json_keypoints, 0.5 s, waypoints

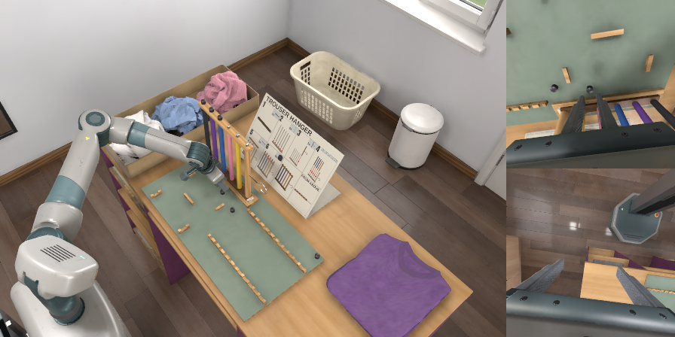R 332 -505 312, 0 0 -100, 0 100 0, 128. L 687 330 63, 33 0 -94, 0 100 0, 28. Base. Camera 143 -552 1442, 39 49 -78, 79 -62 0
{"right": {"points": [332.5, -505.5, 432.2, 332.2, -579.2, 312.0, 332.2, -431.2, 312.3]}, "left": {"points": [646.6, 330.7, 175.6, 686.8, 354.4, 62.5, 686.7, 306.5, 62.6]}, "base": [0.0, 0.0, 0.000]}

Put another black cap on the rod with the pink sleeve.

{"right": {"points": [332.2, -505.4, 432.2, 331.9, -579.2, 312.1, 331.9, -431.2, 312.3]}, "left": {"points": [647.3, 330.4, 143.5, 687.9, 353.9, 30.5, 687.9, 306.0, 30.7]}, "base": [0.0, 0.0, -0.001]}
